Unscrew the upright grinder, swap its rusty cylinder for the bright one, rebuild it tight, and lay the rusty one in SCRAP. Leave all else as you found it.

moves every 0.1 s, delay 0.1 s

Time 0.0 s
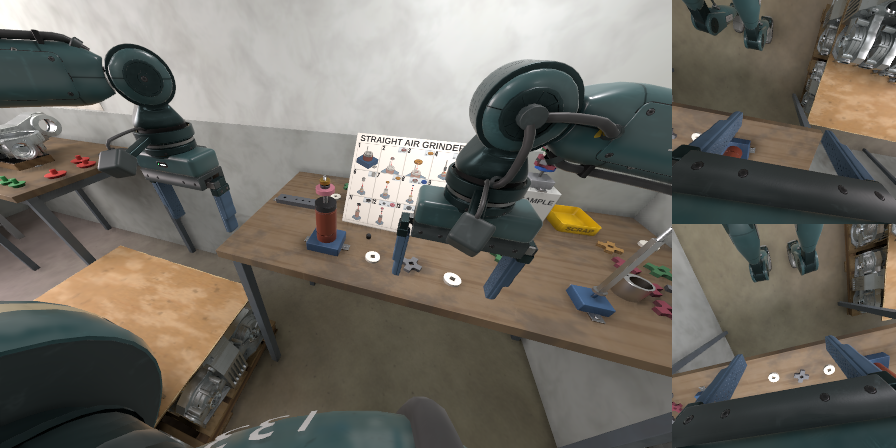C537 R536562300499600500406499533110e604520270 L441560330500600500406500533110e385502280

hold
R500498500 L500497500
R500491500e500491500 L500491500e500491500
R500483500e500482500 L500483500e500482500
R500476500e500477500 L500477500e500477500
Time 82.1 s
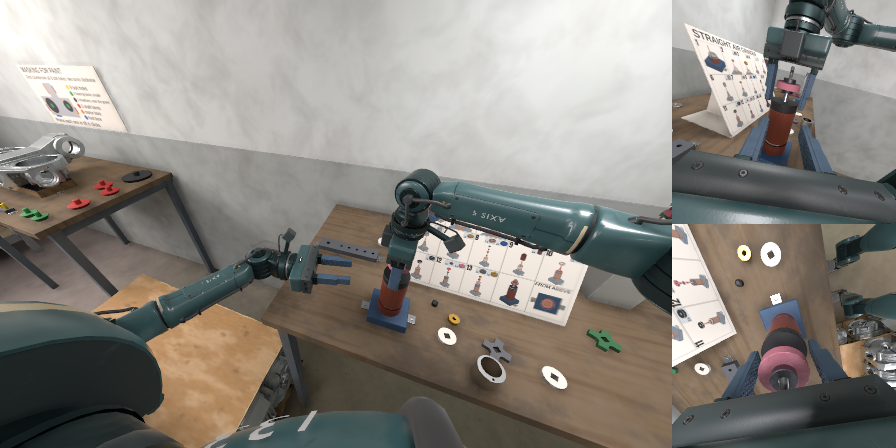C537 R535600334500600500459500409066e590540283 L509600336599500487487500401042e403592289

R500501500500478500460
R500501500500457500460
R500500500500448500460
R501500500500449500490
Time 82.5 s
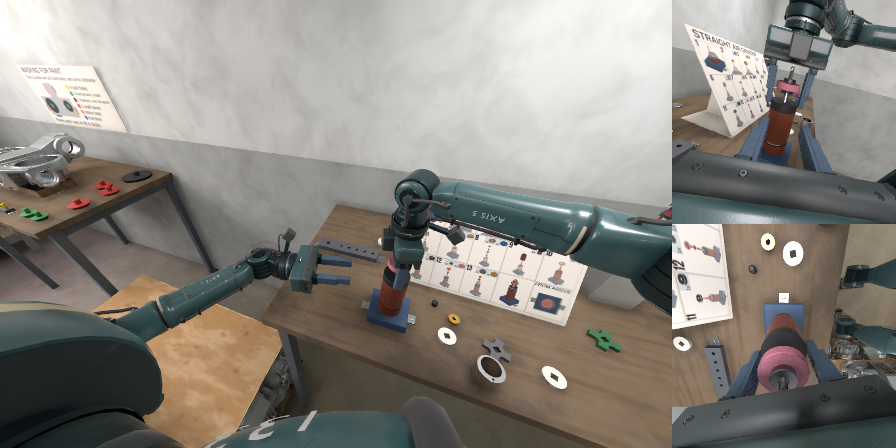C537 R535600334500600500499500400059e590540283 L509600336599500487487500401042e403592289

R501500501500449500490
R501500501500448500490
R501500501500447500500
R501500501500448500500
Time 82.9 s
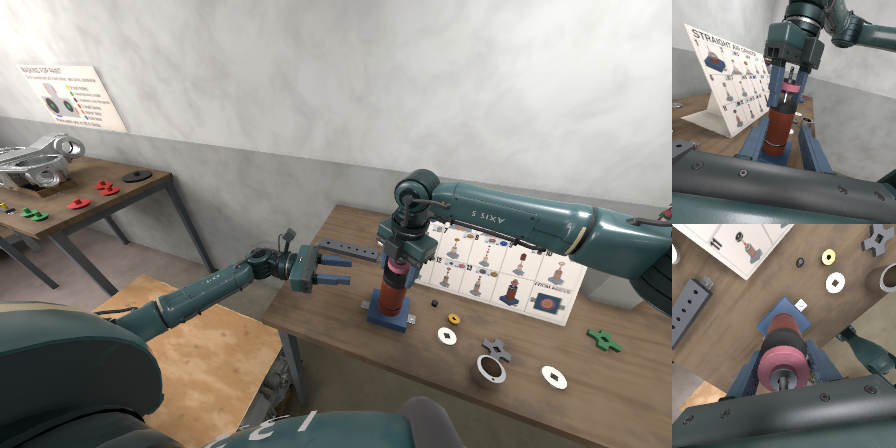C537 R535600334500600500569500427059e590541283 L509600336599500487487500401042e403592289

R500500501500449500500
R500500501500448500500
R500500502500448501500
R500500502500448501500
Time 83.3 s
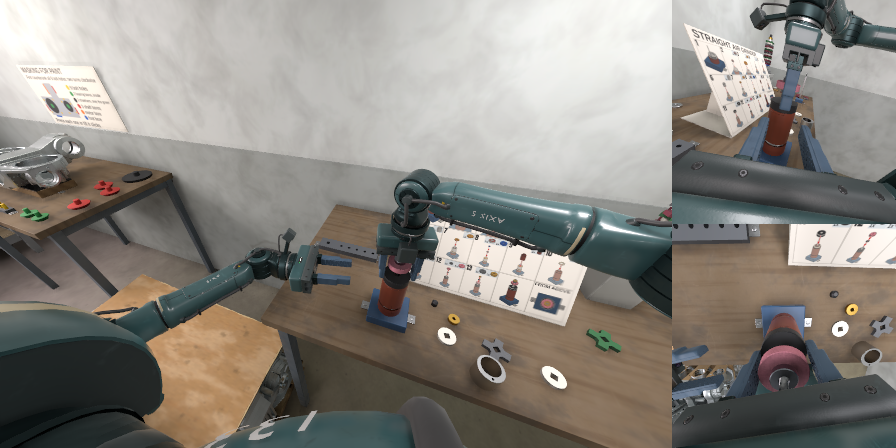C537 R535600334500600500600500496059e589541283 L509600336599500487487500401042e403592289

R500500502500448501500
R499500502500449501500
R499500501500448501500
R499500501500447501500
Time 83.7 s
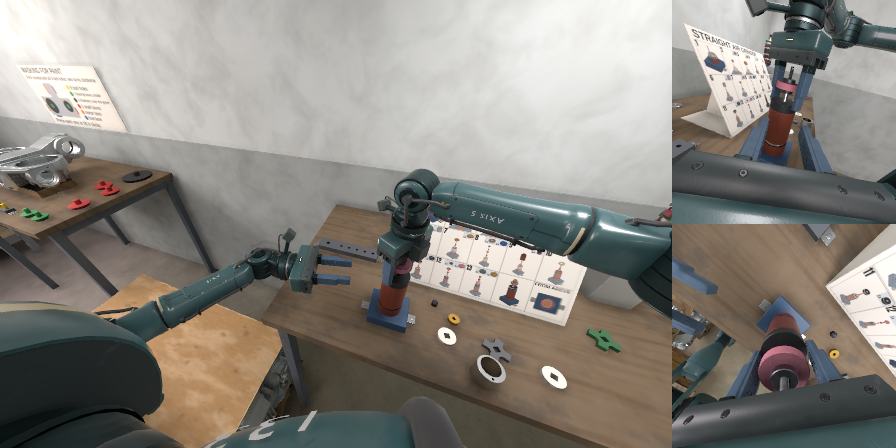C537 R535600334501600500574500567059e589541283 L509600336599500487487500401042e403592289

R499500501500448501500
R499500500500449501500
R499501500500448501500
R499500500500451501500
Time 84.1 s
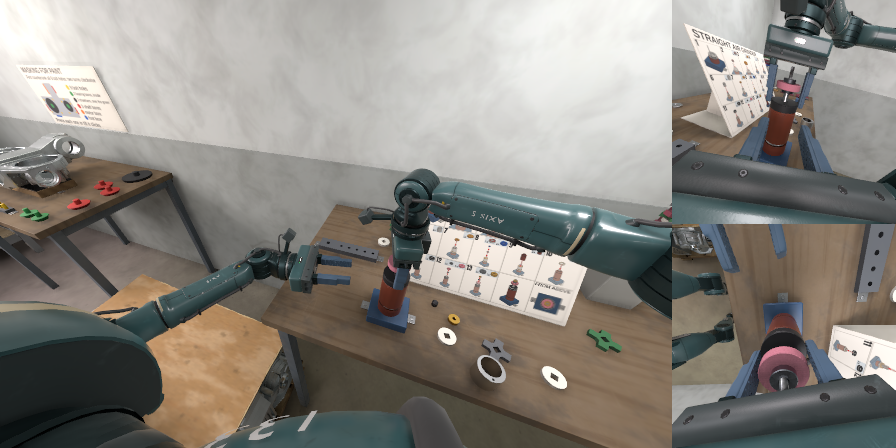C537 R535600334501600500506500600059e589541283 L509600336599500487487500401042e403592289

R499499500500470501500
R499497500499489501500
hold
hold
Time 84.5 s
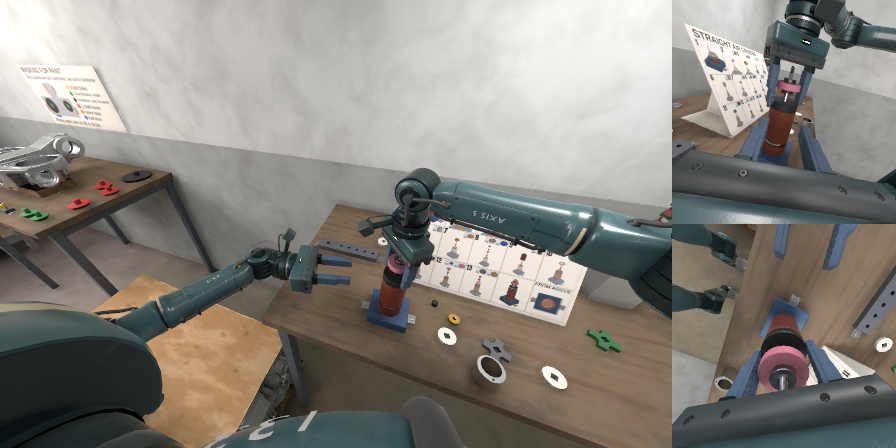C537 R535600334500600500469500595059e590541283 L509600336599500487487500401042e403592289

hold
R500493500
R500487500
R500481500
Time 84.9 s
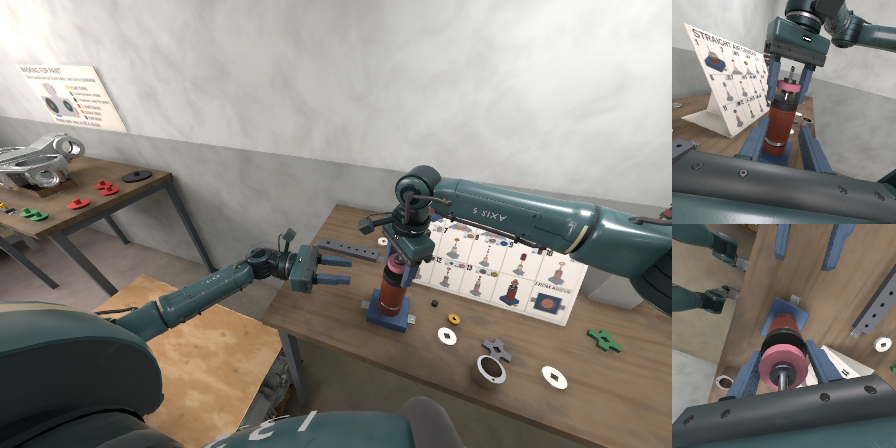C537 R535598334500600500469500595059e590541283 L509600336599500487487500401042e403592289

R500477500
R500472500
R500470500
R500468500
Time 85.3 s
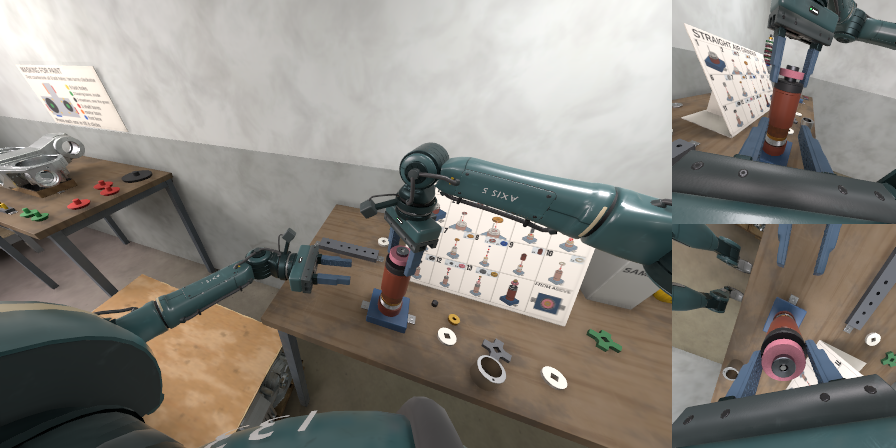C537 R535588334500600500469500595059e590536283 L509600336599500487487500401042e403592289

R500468500
R500462500
R500456500
R500456500
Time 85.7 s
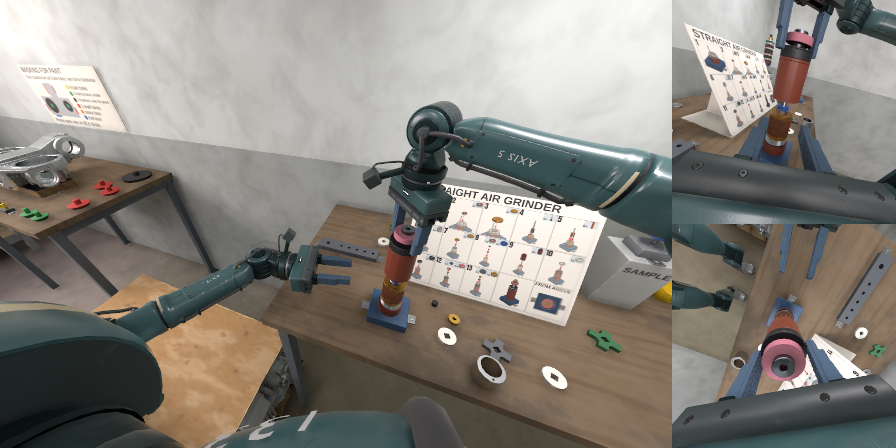C537 R535572334499600500469500595059e589529283 L509600336599500487487500401042e403592289

R500459500
R500466499e495478496
R500475496e498478494
R502485489e505483492
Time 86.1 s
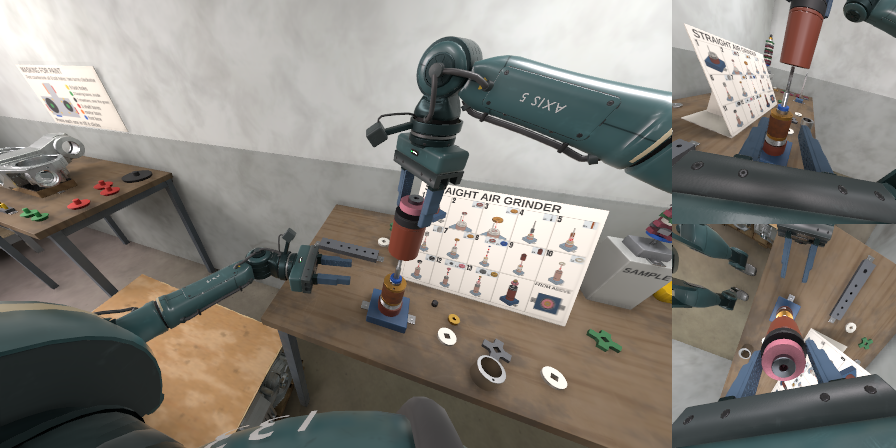C537 R535556334499600500469500595059e586520282 L509600336599500487487500401042e403592289

R503494480e514492490
R506502472e521498488
R508508468
R511516469500500499500
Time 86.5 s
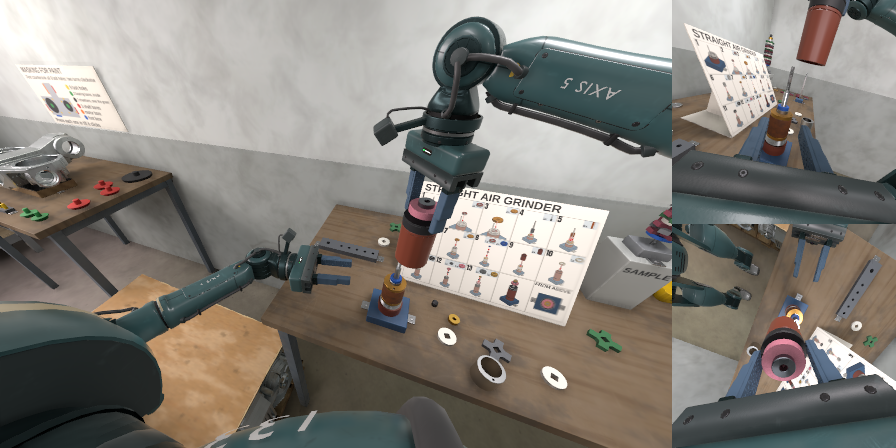C537 R537555325499600500469500595059e591515278 L509600336599500487487500401042e403592289

R513524472
R516534478
R518540483
R520545485
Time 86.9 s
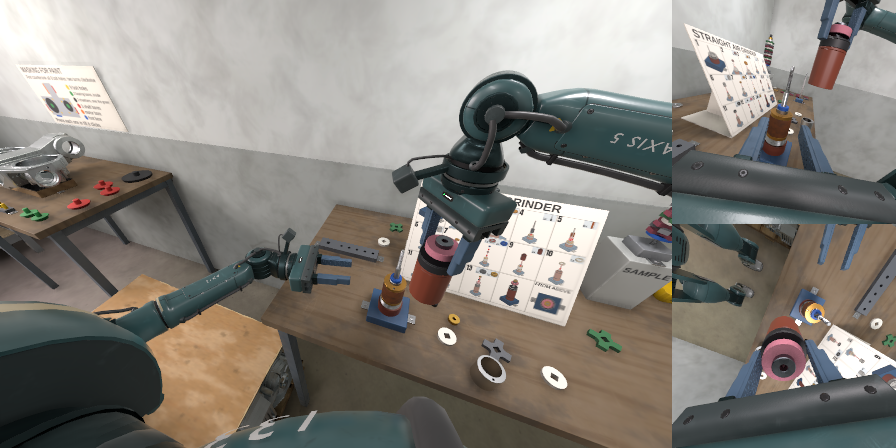C537 R543567314500600500469500595059e602520272 L509600336599500487487500401042e403592289

R521547486
R521548486
R520547486500500501500
R520547486
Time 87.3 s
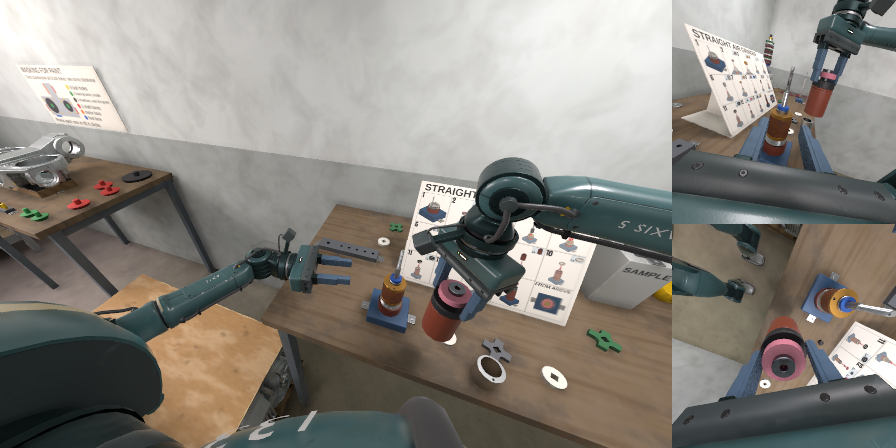C537 R552588307500600500469500595059e612531265 L509600336599500487487500401042e403592289

R520545487
R516541489
R511536492
R505527496
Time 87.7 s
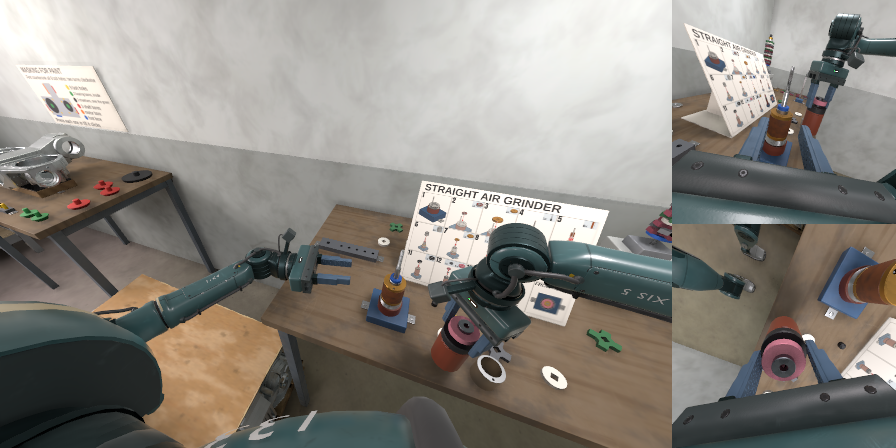C537 R560608302500600500469500595059e619542258 L509600336599500487487500401042e403592289

R502520499
R501512500
R500507500
hold
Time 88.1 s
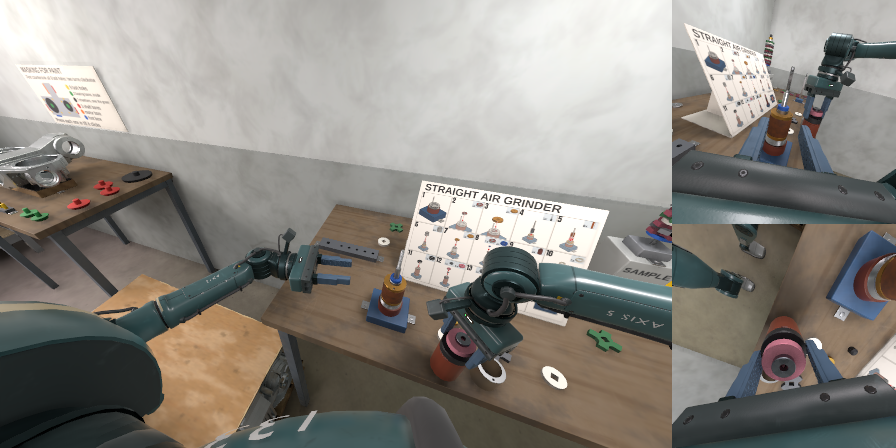C537 R561616301500600500469500595059e619546257 L509600336599500487487500401042e403592289

hold
hold
R500502500500500500515
hold
hold
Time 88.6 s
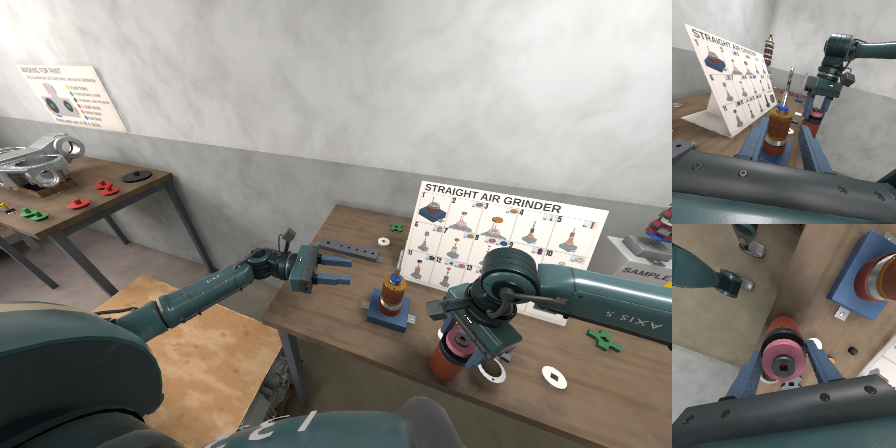C537 R561616301500600500469500595063e619547257 L509600336599500487487500401042e403592289

hold
hold
hold
R500494500 L506501499
R500483500 L517501498
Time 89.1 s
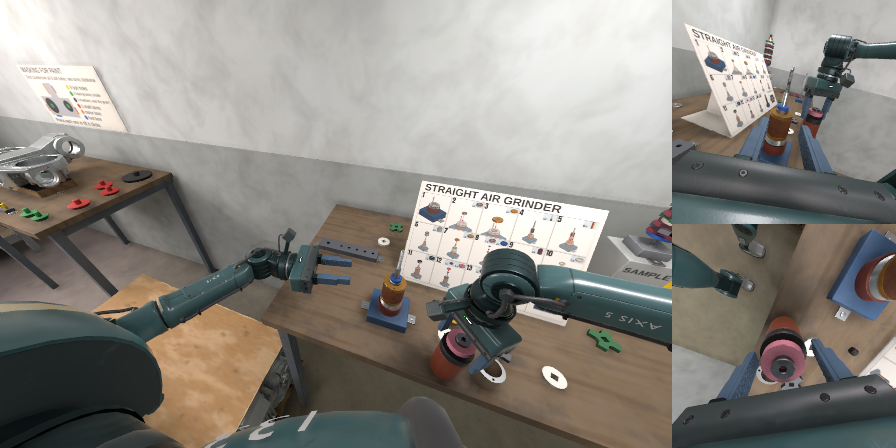C537 R561616301500600500469500595074e619547257 L509600336599500487487500401042e403592289

R499472501500505500500 L525501497
R497464504500512500500 L527502497
R492461510500517500460 L527502497
R486462518500519500460 L526501497
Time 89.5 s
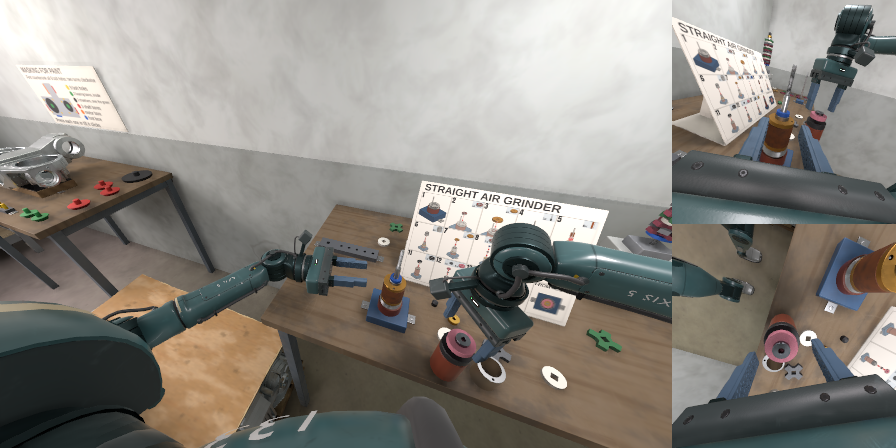C537 R560603303500600500480500598074e619542257 L519601335599500487487500401042e408595291

R481463524500520500460 L520501498
R479464527499520500466 L509501499
R477466529500519500500
R475471532500519500500
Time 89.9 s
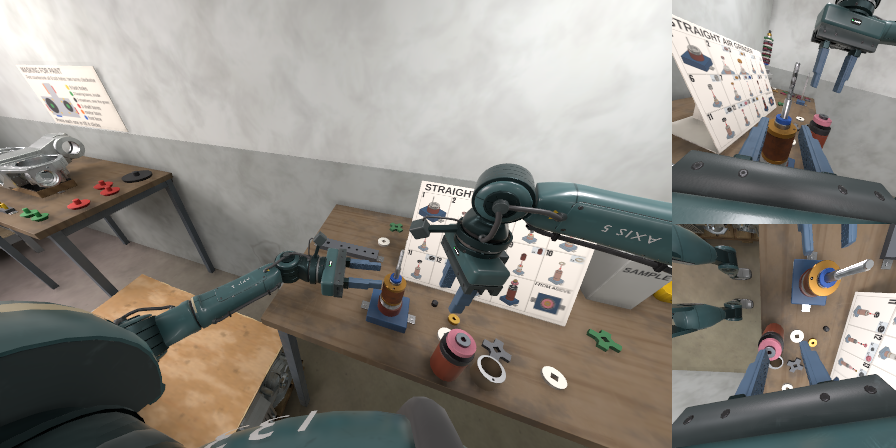C537 R551587313500600500511500599039e612535266 L526601334599500487487500401042e414597293

R473477534500519500500e466482526 L500500500
R471482536500519500500e462485526
R474487533501519499500
R479493526501519500500
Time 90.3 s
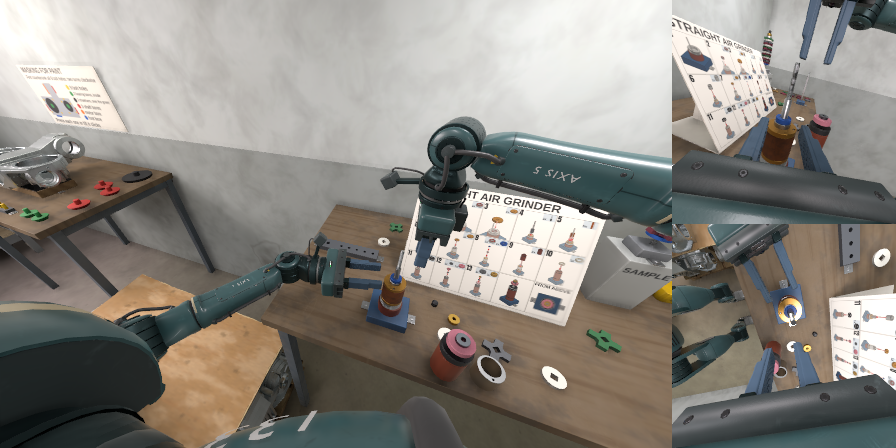C537 R540577328500600499539501592028e597528277 L526601334599500487487500401042e414597293

R487497517501517500500
R495499508500513500500
R499499502500508500500
hold
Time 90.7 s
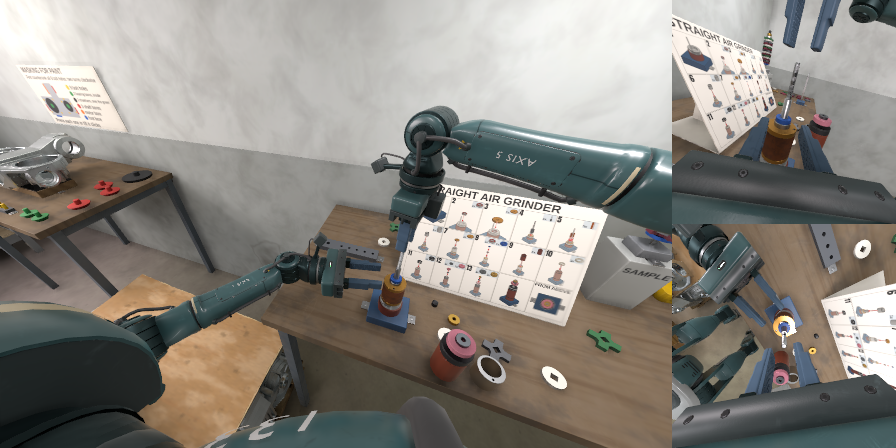C537 R535576334500600499559501581028e588527282 L526601334599500487487500401042e414597293

R500500500501501500500
hold
hold
R501512500 L510500499
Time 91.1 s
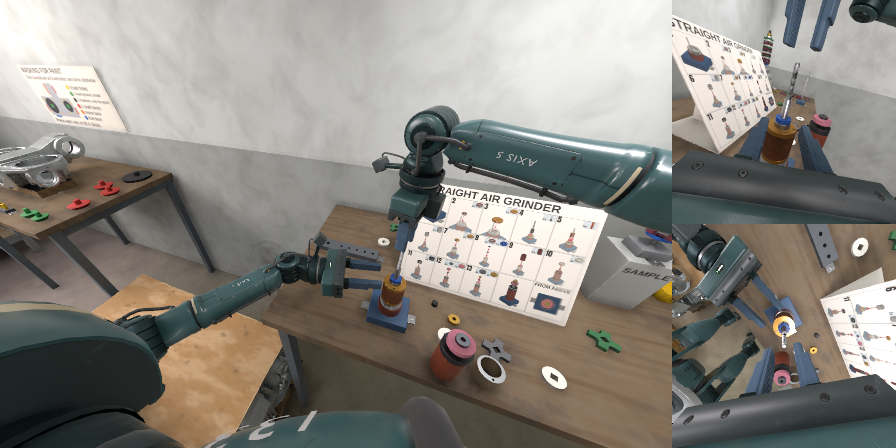C537 R535576334500600500560500580028e588527282 L526601334599500487487500401042e414597293

R500523500 L520500498
R500523500 L524501498
R500516501 L523501498
R500508500 L517502498
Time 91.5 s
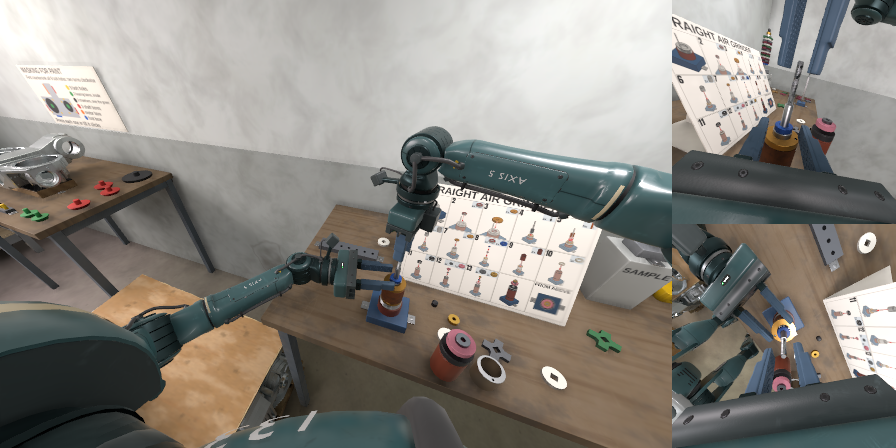C537 R535584335500600500560500580028e589530283 L534601333599500487487500401042e418598295

L512503498
hold
hold
L500500500
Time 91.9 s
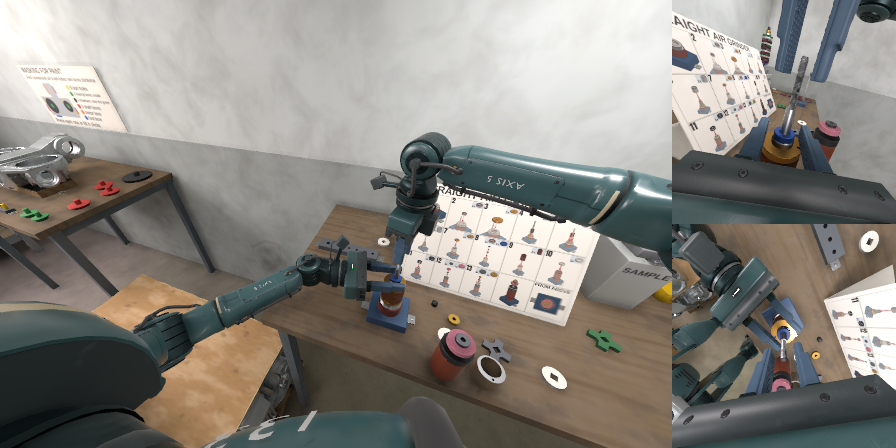C537 R535585335500600500560500580028e589531283 L539602333599500487487500401042e423599296

R500500500500500500473 L500500500500500500460
L500500500500500500460
L500500500500500500461
hold
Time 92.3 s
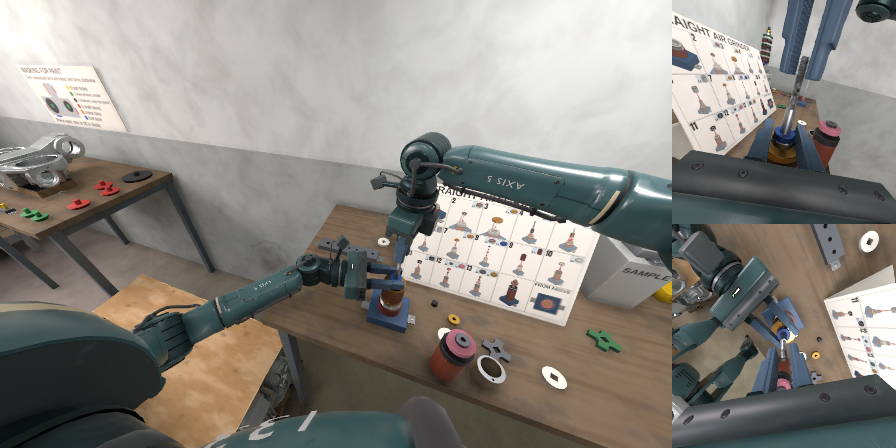C537 R535585335500600500560500580012e589531283 L539602333599500487487500401028e423599296

hold
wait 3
R500502500 L500497500
R500504500 L500494500
R500505500 L500490500
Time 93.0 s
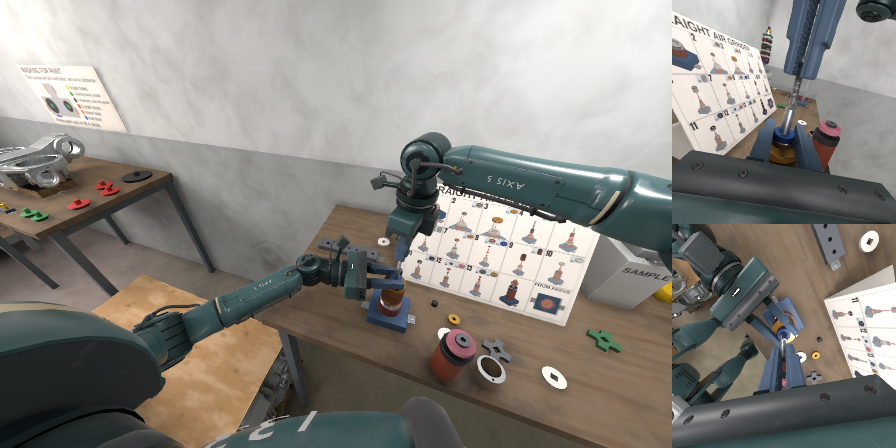C537 R535585335500600500560500580007e589531283 L539602333599501487487500401027e423599296

L500487500
R500505500 L500487500
L500485500
L500483500
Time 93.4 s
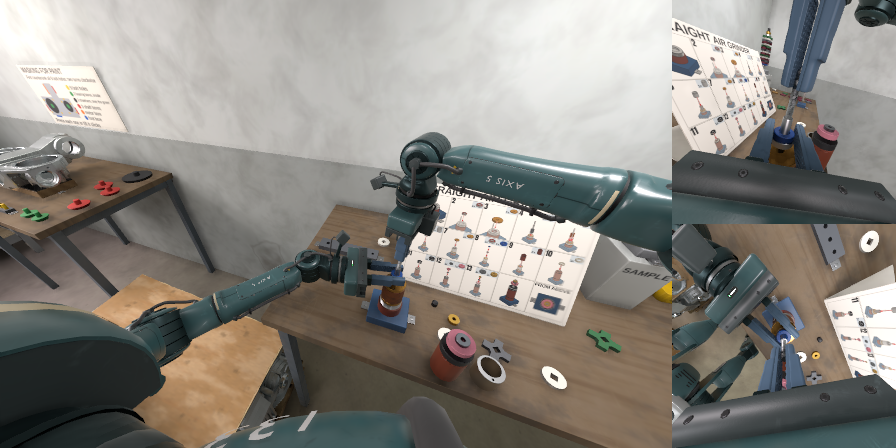C537 R535585335500600500560500580007e589531283 L539598333599501487487500401027e422597298

L500482500
L500481500
L500481500
L500487500
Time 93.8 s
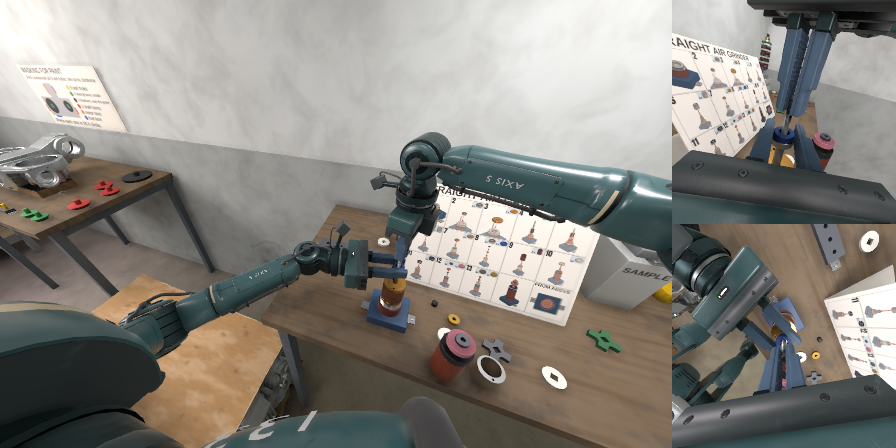C537 R535585335500600500560500580007e589531283 L539592333599501487487500401027e420595300

L500494500
L500497500500500499500
hold
R500505500500500500518
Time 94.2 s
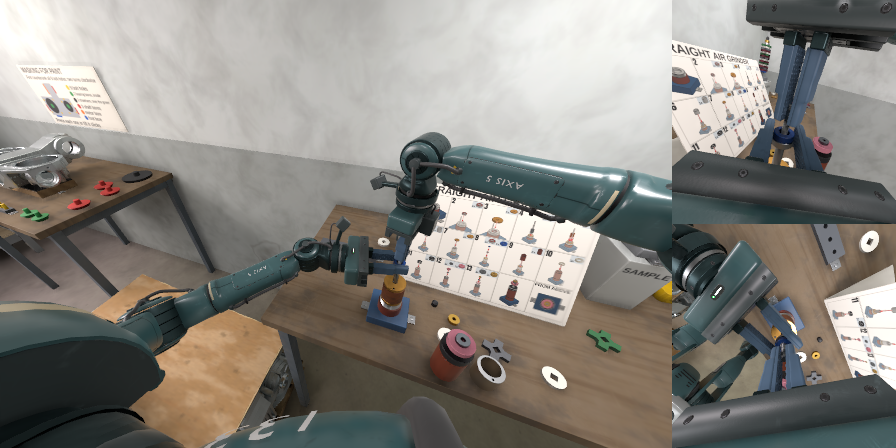C537 R535585335500600500560500580007e589531283 L539590333599501487487500401027e420594301

hold
hold
hold
R500497499
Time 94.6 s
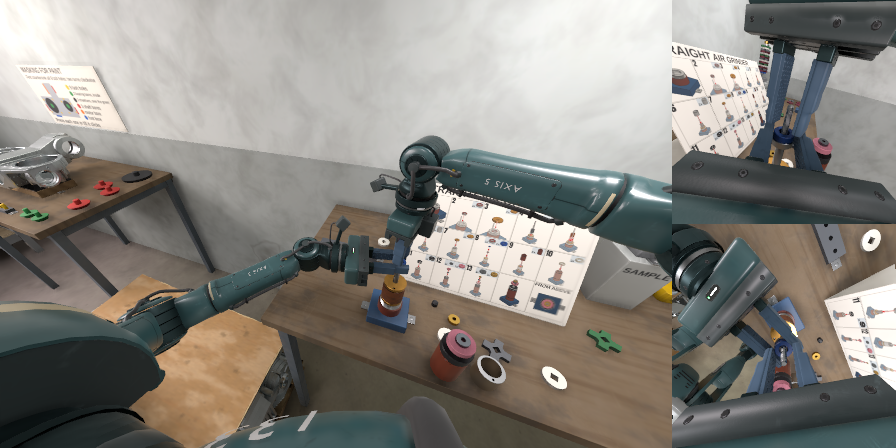C537 R535587335500600500560500580025e589532283 L539589332599500487487500401027e420594301

R501483498500500501500
R502470497502500503540
R506480495505500507540
R511497492508500511540
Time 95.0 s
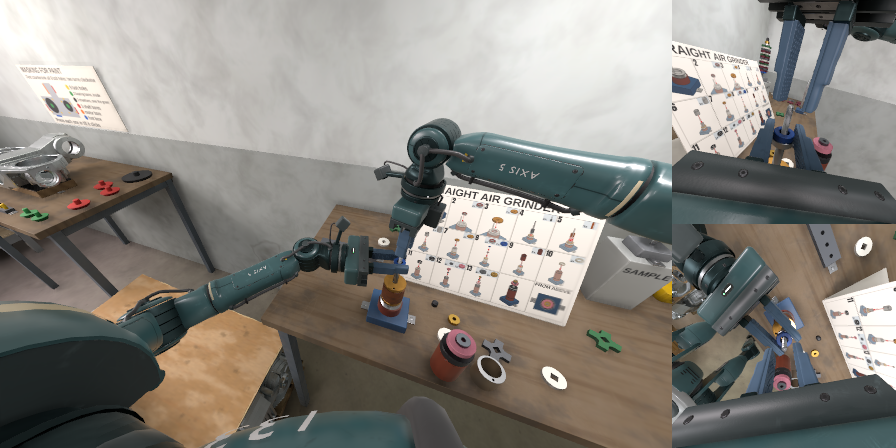C537 R536579334497600503560500580030e591529282 L539589333599500487487500401027e420594301

R513507491509500513536
R513508491510500514500
R511509491510500514500
R509510492510500514500
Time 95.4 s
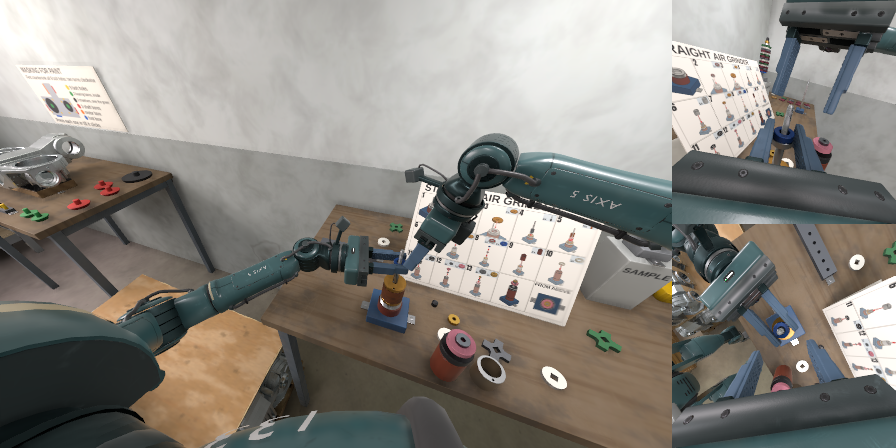C537 R541581330478596517560500580066e606534272 L539589333599500487487500401027e420594301

R507512494510500514500
R506513496509500514500
R503515497509500513500
R500517499510500513500
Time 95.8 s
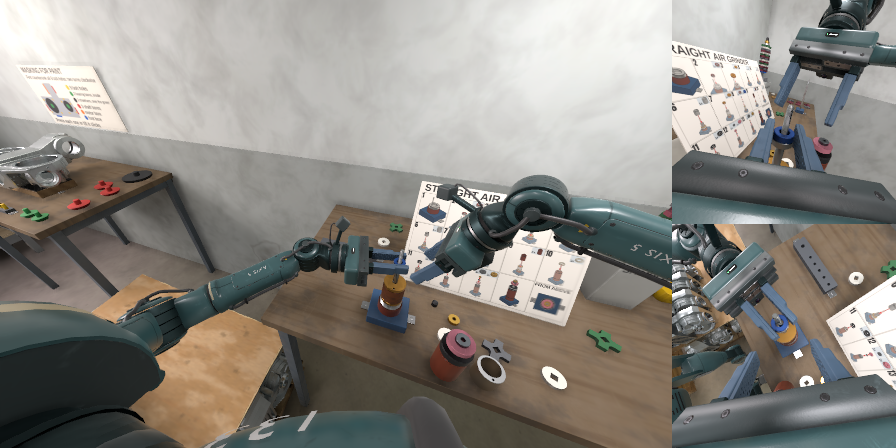C537 R544587328459586530560501580071e618543259 L539589333599500487487500401027e420594301

R498520501510500514500
R496522503510500514500
R494522504510500514500
R494522504509500513500
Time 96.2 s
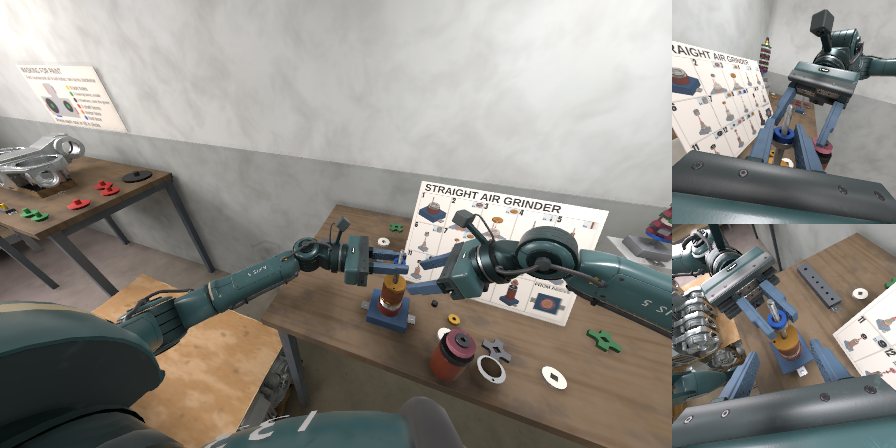C537 R543595328443571542560500580071e622554249 L539589333599500487487500401027e420594301

R497514502506501508500
hold
R499499500
hold
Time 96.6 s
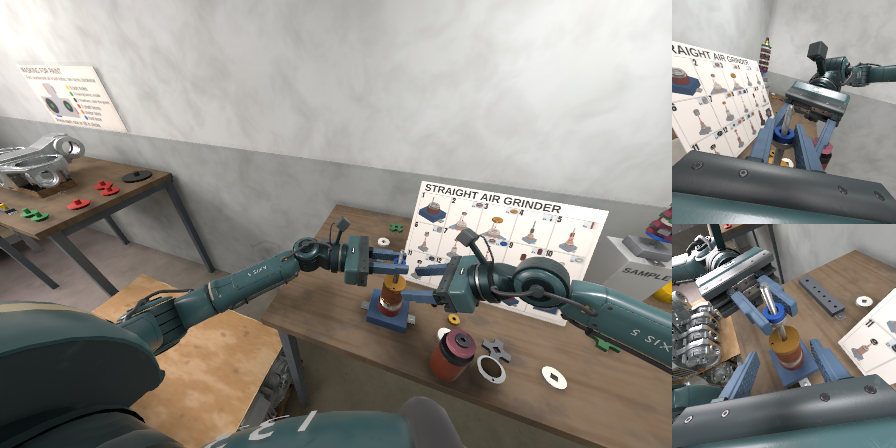C537 R542600329437561548560500580071e623561245 L539589333599500487487500401027e420594301

R500500500
hold
hold
R495508504e497501506
R489517509e492505513
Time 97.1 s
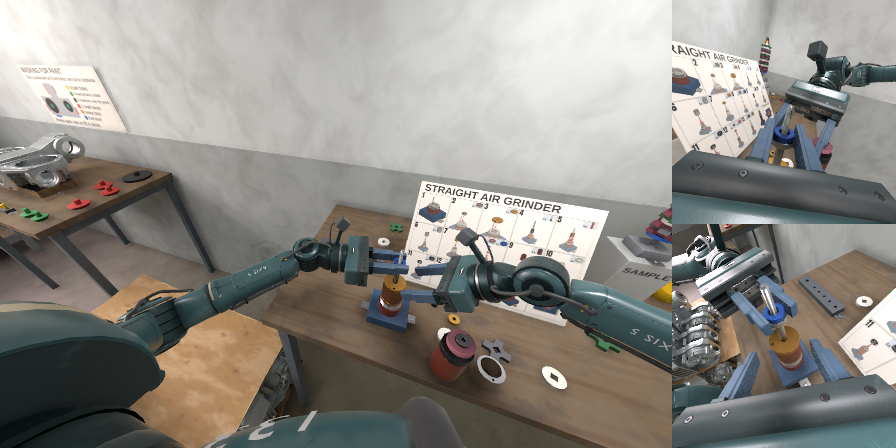C537 R542601330437562547560500580071e623561245 L539589333599500487487500401027e420594301

R485519511
R484518511 L500499500
R486515510
R489511508
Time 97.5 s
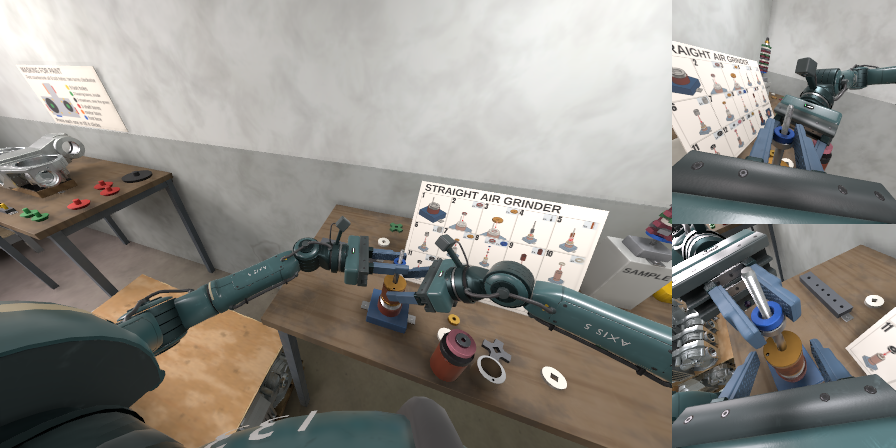C537 R535609334437562547560500580071e619564251 L539589333599500487487500401027e420594301

R494505505
hold
hold
R500500499500500500460
